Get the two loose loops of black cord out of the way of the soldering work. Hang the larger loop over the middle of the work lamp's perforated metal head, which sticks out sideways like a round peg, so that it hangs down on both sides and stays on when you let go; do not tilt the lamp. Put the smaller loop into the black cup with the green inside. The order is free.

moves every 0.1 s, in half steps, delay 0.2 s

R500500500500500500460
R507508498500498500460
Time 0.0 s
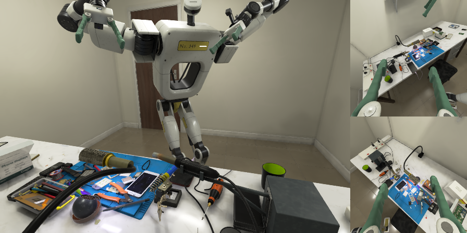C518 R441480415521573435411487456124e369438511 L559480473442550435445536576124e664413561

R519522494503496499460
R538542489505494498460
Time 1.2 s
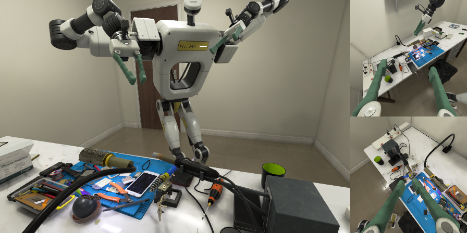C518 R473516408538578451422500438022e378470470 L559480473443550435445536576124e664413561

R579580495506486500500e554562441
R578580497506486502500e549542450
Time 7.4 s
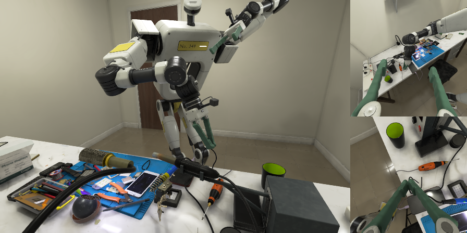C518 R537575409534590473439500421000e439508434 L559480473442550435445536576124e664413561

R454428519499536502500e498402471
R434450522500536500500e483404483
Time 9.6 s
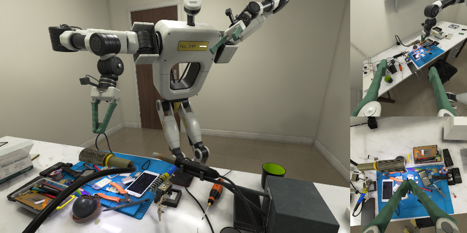C518 R427558398484589457407500536000e380470466 L559480473442550435445536576124e664413561

R471504440
R484504445
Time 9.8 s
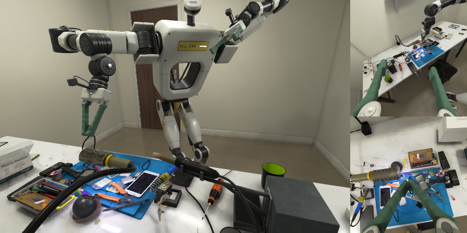C518 R422558394482589457408500539000e379470467 L559480473442550435445536576124e664413561

R491502456
R494500476
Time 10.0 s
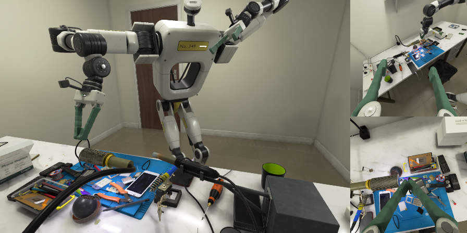C518 R419559387481588457408500540000e381470465 L559480473442550435445536576124e664413561

hold
hold
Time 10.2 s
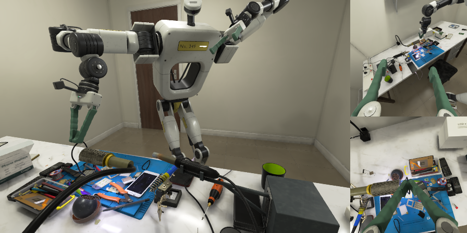C518 R418559384481588457408500540000e382470464 L559480473442550435445536576124e664413561

hold
hold
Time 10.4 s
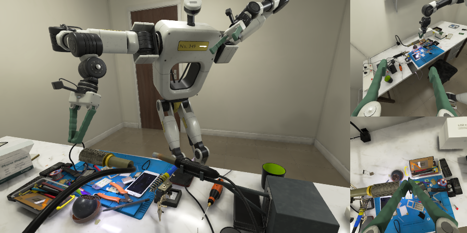C518 R418559384481588457408500540000e382470464 L559480473442550435445536576124e664413561

hold
hold
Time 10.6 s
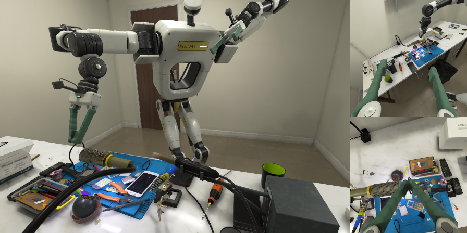C518 R418559384481588457408500540000e382470464 L559480473442550435445536576124e664413561

R514500497
R527500491
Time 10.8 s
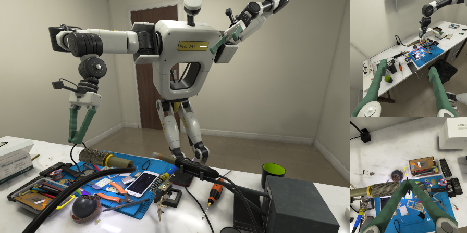C518 R418559384481588457408500540000e382470464 L559480473442550435445536576124e664413561

R537500486
R541502483
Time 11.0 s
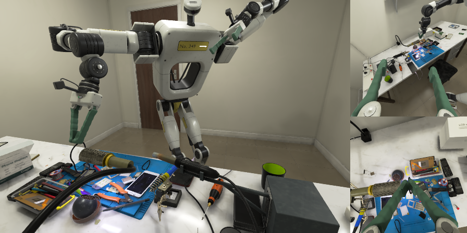C518 R420559383481588457408500540000e382469463 L559480473442550435445536576124e664413561

R543500482e534484461
R543500482
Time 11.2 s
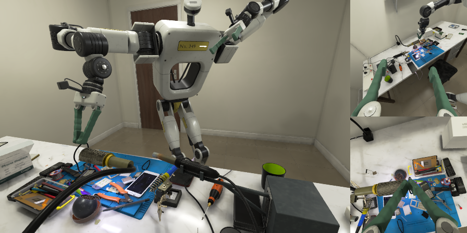C518 R424559382481588457408500540000e385469460 L559480473442550435445536576124e664413561

R541500483
R535504487
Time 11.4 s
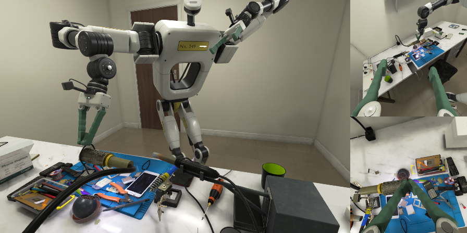C518 R429559379481588457408500540000e388467456 L559480473442550435445536576124e664413561

R530504488
R526504488
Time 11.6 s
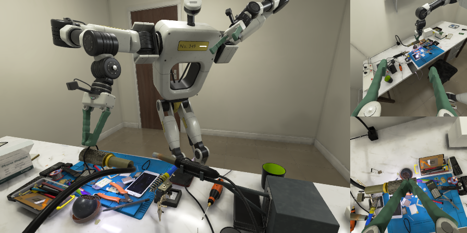C518 R433559378481588457408500540000e392466452 L559480473442550435445536576124e664413561

R515502493
hold
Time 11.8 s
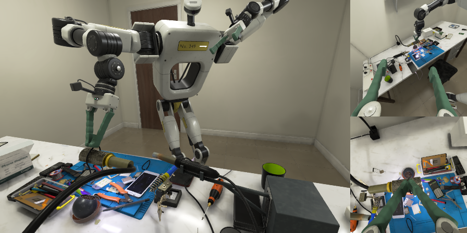C518 R436560377481588457408500540000e395466449 L559480473442550435445536576124e664413561

hold
hold
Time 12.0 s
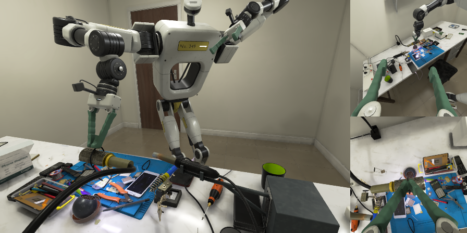C518 R437560376481588457408500540000e396465448 L559480473442550435445536576124e664413561

R500500500
hold
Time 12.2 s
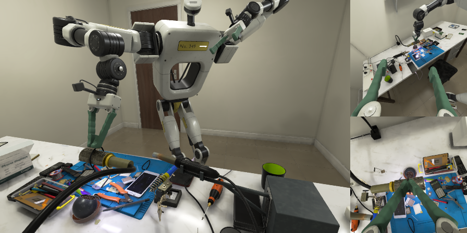C518 R437560376481588457408500540000e396465448 L559480473442550435445536576124e664413561

hold
hold
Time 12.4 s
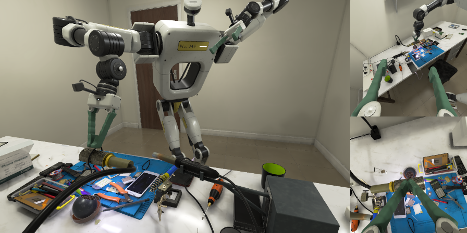C518 R437560376481588457408500540000e396465448 L559480473442550435445536576124e664413561

hold
hold
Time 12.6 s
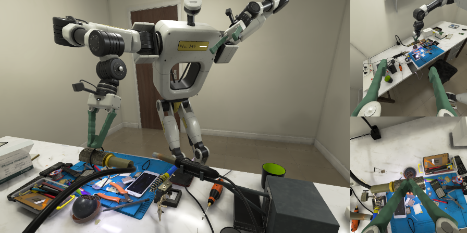C518 R437560376481588457408500540000e396465448 L559480473442550435445536576124e664413561

hold
R500500500500500500520
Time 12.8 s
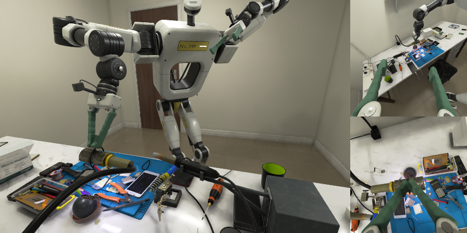C518 R437560376481588457408500540000e396465448 L559480473442550435445536576124e664413561

hold
hold
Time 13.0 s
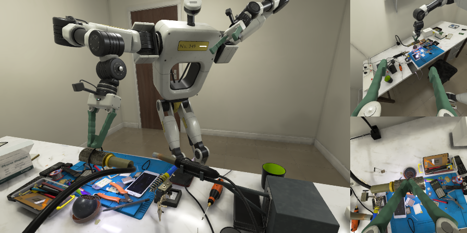C518 R437560376481588457408500540000e396465448 L559480473442550435445536576124e664413561

hold
hold
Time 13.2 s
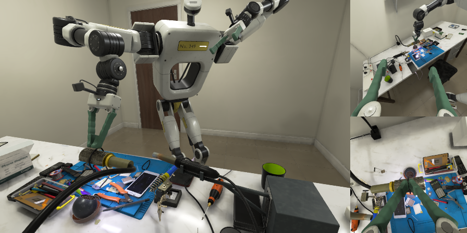C518 R437560376481588457408500540006e396465448 L559480473442550435445536576124e664413561

hold
hold
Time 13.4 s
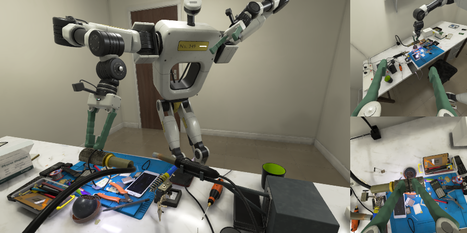C518 R437560376481588457408500540020e396465448 L559480473442550435445536576124e664413561

hold
hold
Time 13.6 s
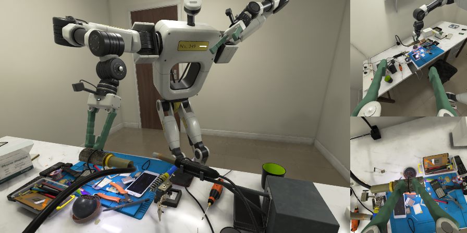C518 R437560376481588457408500540020e396465448 L559480473442550435445536576124e664413561

hold
hold
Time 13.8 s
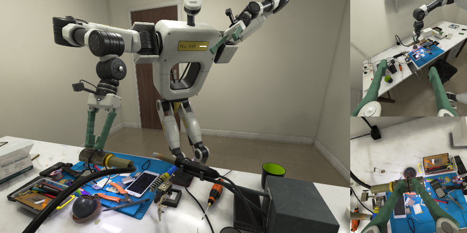C518 R437560376481588457408500540020e396465448 L559480473442550435445536576124e664413561

hold
hold
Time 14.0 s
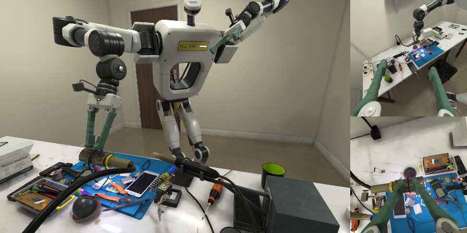C518 R437560376481588457408500540020e396465448 L559480473442550435445536576124e664413561

hold
hold
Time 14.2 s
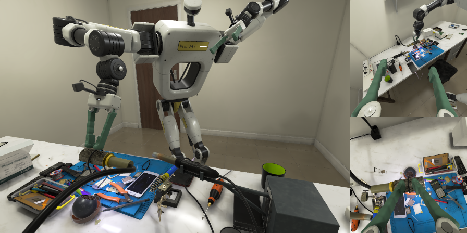C518 R437560376481588457408500540020e396465448 L559480473442550435445536576124e664413561

hold
hold
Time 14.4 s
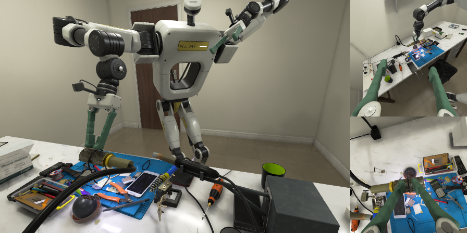C518 R437560376481588457408500540020e396465448 L559480473442550435445536576124e664413561

hold
hold
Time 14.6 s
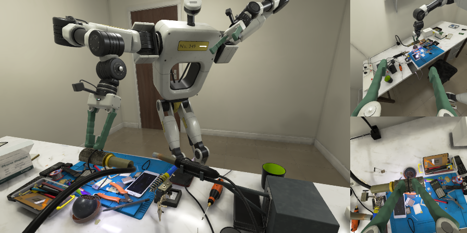C518 R437560376481588457408500540020e396465448 L559480473442550435445536576124e664413561

hold
hold
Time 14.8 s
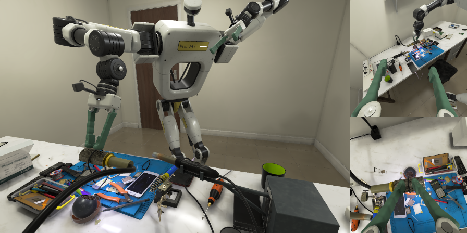C518 R437560376481588457408500540020e396465448 L559480473442550435445536576124e664413561

hold
hold
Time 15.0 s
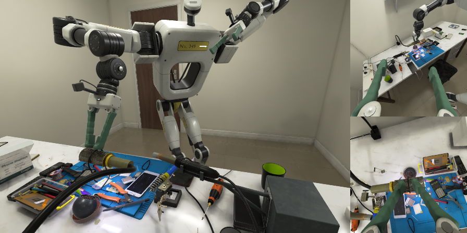C518 R437560376481588457408500540020e396465448 L559480473442550435445536576124e664413561

hold
hold
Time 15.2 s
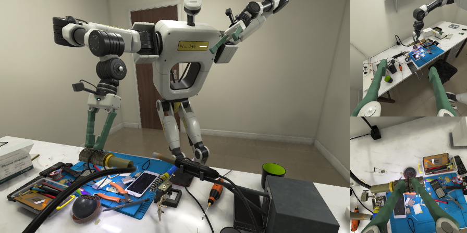C518 R437560376481588457408500540020e396465448 L559480473442550435445536576124e664413561

hold
hold
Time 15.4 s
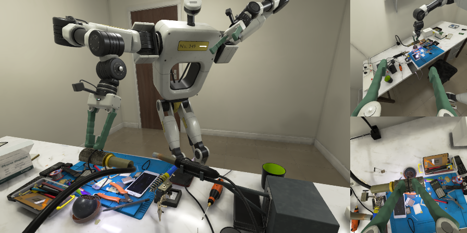C518 R437560376481588457408500540020e396465448 L559480473442550435445536576124e664413561

hold
hold
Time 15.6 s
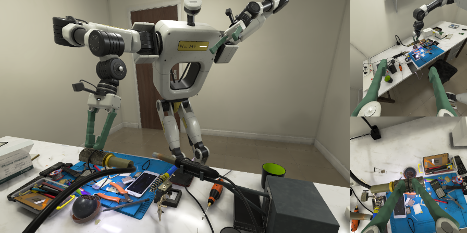C518 R437560376481588457408500540020e396465448 L559480473442550435445536576124e664413561

R503490510
R506478524500500500510
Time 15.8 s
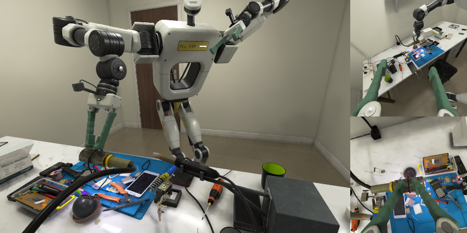C518 R437560376481588457408500540020e396465448 L559480473442550435445536576124e664413561

R513470539
R518470554
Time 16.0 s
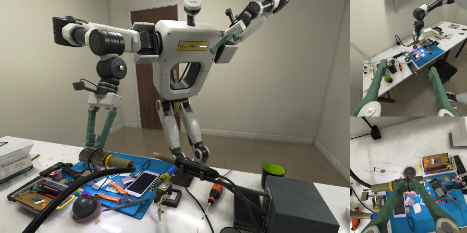C518 R438558377481588457408500540020e396465448 L559480473442550435445536576124e664413561

R523484570502498501500
R529502583502494501500e497492503
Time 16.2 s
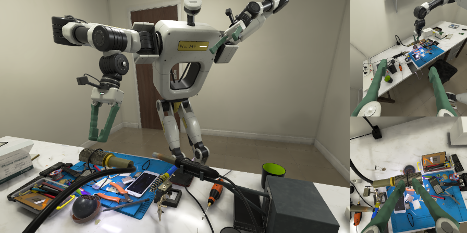C518 R439555382481588456408500540024e395465449 L559480473442550435445536576124e664413561

R535518590502494501500e507488494
R539528589500494500500e520486482
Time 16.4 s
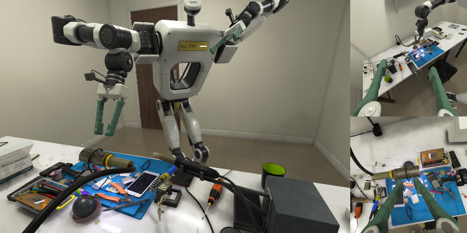C518 R443554393482588456407500538030e394464450 L559480473442550435445536576124e664413561

R543540585500494500500
R548546578500494500500
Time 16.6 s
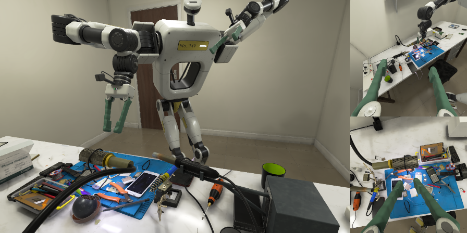C518 R446556400483588456407500536030e394463450 L559480473442550435445536576124e664412561

R552550571500494500500e579494444
R551556568499494502500e602500434
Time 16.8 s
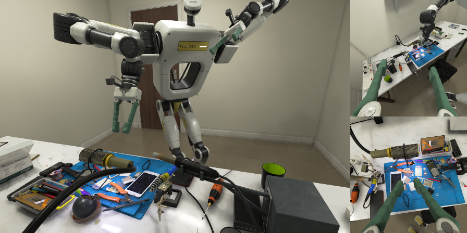C518 R452561411484588454406500534030e401463444 L559480473442550435445536576124e664413561

R547552563497494501500e611512437
R546550560498494499500e618526446
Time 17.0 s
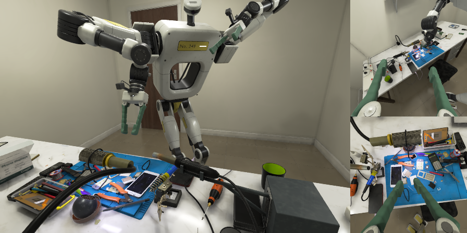C518 R456566416485587454405500532030e406462441 L559480473443550435445536576124e664413561

R542554554500494500500e622532454
R542564548500494500500e627544462
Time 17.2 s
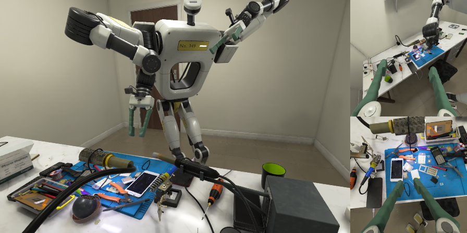C518 R461572423485587452404500530030e418463434 L559480473442550435445536576124e664412561

R532576533502496501500e590552476
R517580511506498500500e518548496
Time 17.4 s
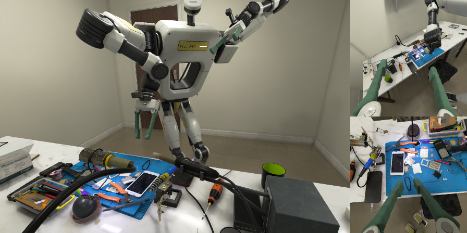C518 R466578428486586451404500527030e431467428 L559480473443550435445536576124e664413561

R504578491508500496500e455542513
R495572479508500496500e414548523
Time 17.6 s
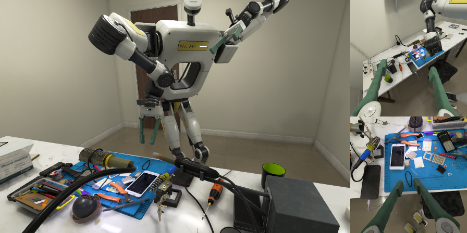C518 R469588431486587453403499526030e443475426 L559480473442550435445536576124e664412561

R494558481506498496500e412548529
R496542488e436544527
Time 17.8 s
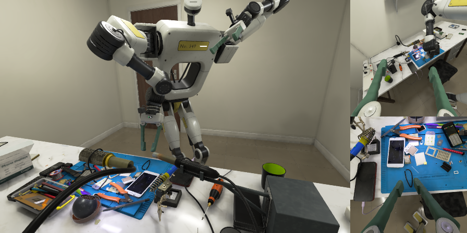C518 R469595430487588454404499526030e440478426 L559480473442550435445536576124e664413561

R498524495e461530519
R501508498e479512509
